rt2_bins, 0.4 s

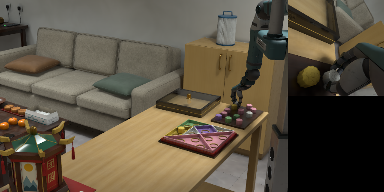R 543 180 36, 5 -9 -99, 89 46 0, 25, tips 16 27 125, 22 67 125, 4 67 126. Base. Camera -1663 601 834, 94 5 -33, 6 -100 1

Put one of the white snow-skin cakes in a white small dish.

0 128 127 136 128 128 128 192 128 128 128 128 128 128 128 128 128 128 128 128
